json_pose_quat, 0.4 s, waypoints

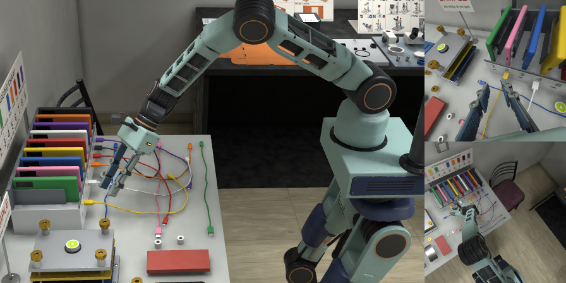R 684 7 105, 50 35 -79, 57 -82 1, 32. Base. Camera 532 1285 1041, -8 -84 -53, -100 7 4
{"arm": {"position": [0.684, 0.007, 0.105], "rotation": [0.094, -0.903, -0.285, -0.309], "gripper": 0.032}, "base": [0.000, 0.000, 0.000]}

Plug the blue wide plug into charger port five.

{"arm": {"position": [0.699, 0.019, 0.113], "rotation": [0.160, -0.809, -0.501, -0.262]}}
